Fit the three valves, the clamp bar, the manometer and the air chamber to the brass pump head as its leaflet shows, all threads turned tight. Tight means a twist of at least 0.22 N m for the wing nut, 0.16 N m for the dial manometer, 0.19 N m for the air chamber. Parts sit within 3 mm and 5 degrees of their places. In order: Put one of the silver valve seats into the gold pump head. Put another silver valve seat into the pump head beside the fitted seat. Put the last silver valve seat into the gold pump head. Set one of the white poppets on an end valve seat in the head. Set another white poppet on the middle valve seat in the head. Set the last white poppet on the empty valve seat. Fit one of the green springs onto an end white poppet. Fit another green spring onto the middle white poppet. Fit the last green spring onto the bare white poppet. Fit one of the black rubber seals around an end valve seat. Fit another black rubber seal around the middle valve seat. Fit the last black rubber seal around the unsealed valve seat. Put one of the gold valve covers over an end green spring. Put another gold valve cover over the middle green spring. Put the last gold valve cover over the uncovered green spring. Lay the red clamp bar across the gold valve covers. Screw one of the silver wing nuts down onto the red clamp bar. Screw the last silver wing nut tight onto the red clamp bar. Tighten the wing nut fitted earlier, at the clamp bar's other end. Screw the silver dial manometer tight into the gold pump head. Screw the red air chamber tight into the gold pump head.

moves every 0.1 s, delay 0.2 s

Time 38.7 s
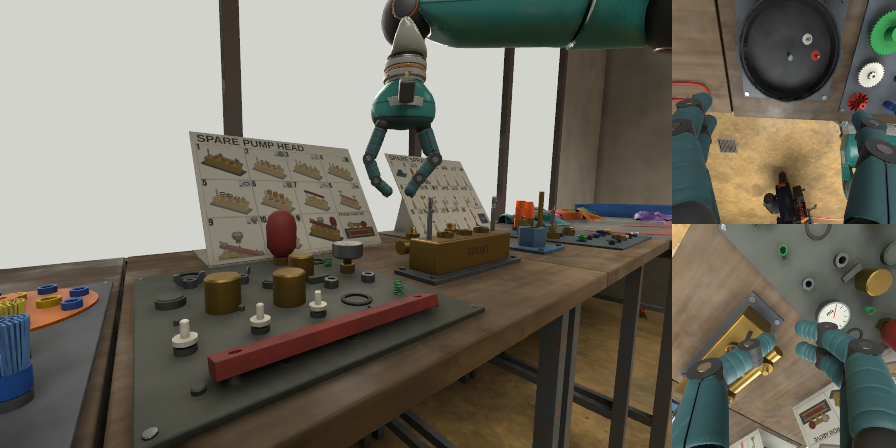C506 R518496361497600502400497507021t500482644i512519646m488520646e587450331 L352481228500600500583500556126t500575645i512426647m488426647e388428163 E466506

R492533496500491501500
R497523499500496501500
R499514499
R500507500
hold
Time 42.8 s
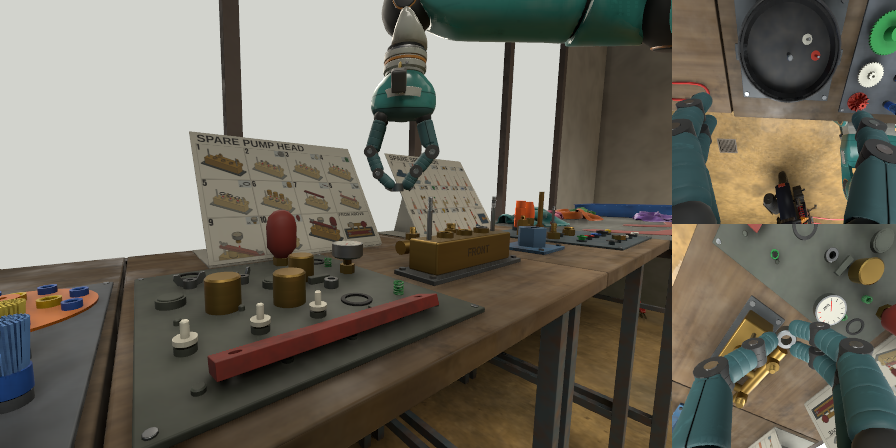C506 R522491363497600501405496530010t500486645i512513647m488513646e588449330 L352481228500600500583500556126t500575645i512426647m488426647e388428163 E466506

R552507529500530500500
R547514527500526500500
R538521521500521499500
R528527515501517499500
R516529509501511500500
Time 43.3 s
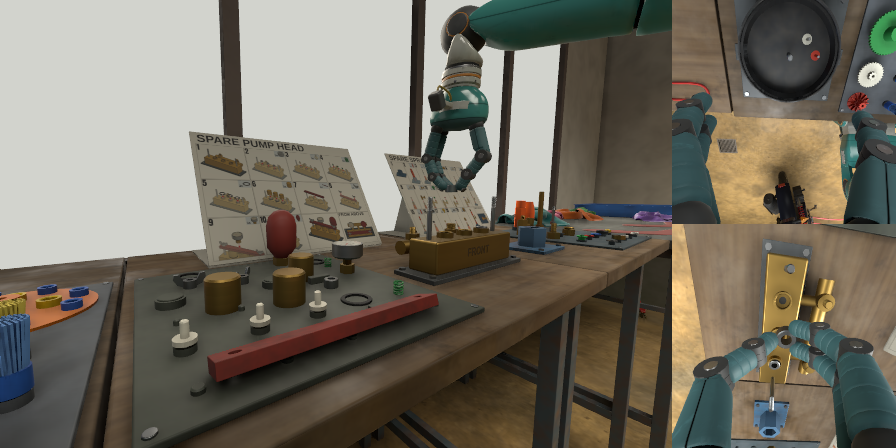C506 R548493378497600502433496574010t500486645i512513647m488513646e598447321 L352481228500600500583500556126t500575645i512426647m488426647e388428163 E466506

R507527504501506500500
R501520501
R500512500
R500506500
hold
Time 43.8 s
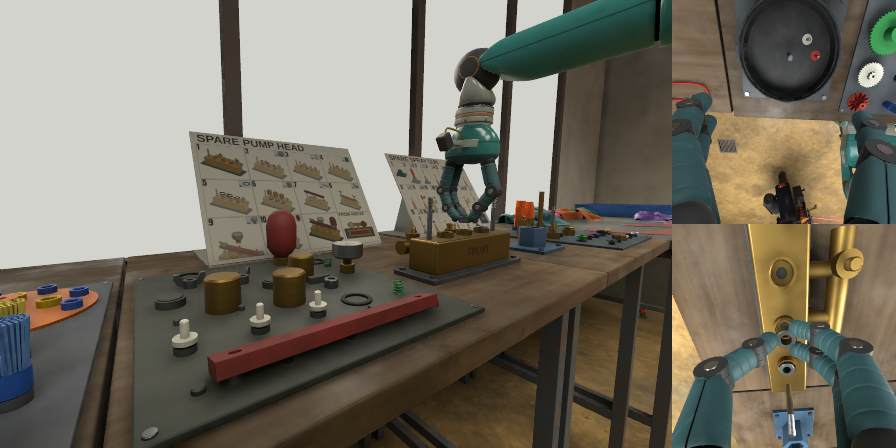C506 R554506381498600503444496583010t500486645i512513647m488513646e600447319 L352481228500600500583500556126t500575645i512426647m488426647e388428163 E466506

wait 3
R499500500
R499502500
R500503500
R500503500
R500503500
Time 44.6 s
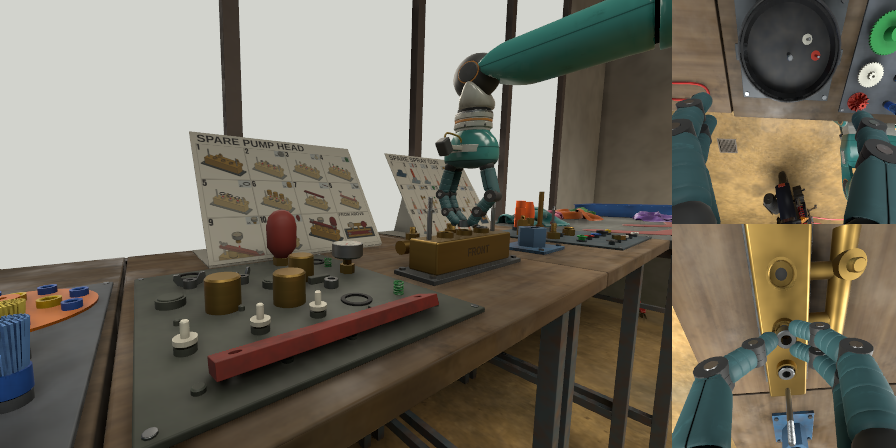C506 R554508381497600503444496583010t500486645i512513647m488513646e600447319 L352481228500600500583500556126t500575645i512426647m488426647e388428163 E466506

R500503499
hold
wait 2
Rt500503498i500497499m500498499
Rt500499500i500499500m500499500
Rt500498500i500502500m500502500
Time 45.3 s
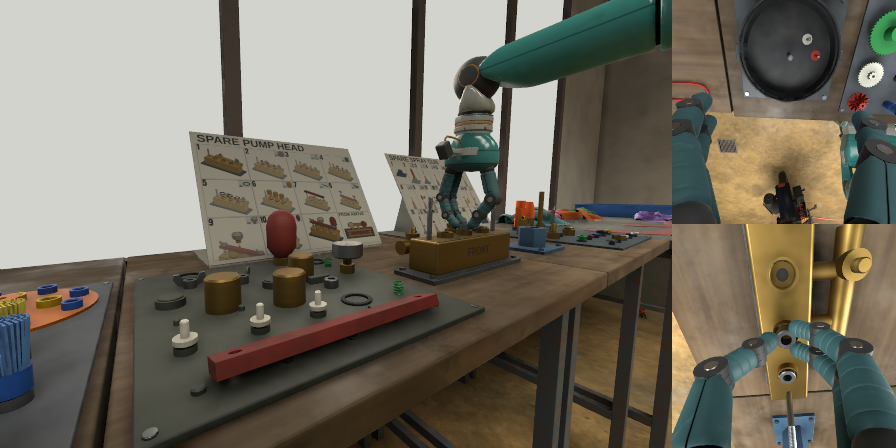C506 R554509381498600503444496583010t500486645i512513647m488513646e600447319 L352481228500600500583500556126t500575645i512426647m488426647e388428163 E466506

Rt500498500i500503500m500503500
Rt500497500i500504500m500504500
hold
Rm500502500
hold
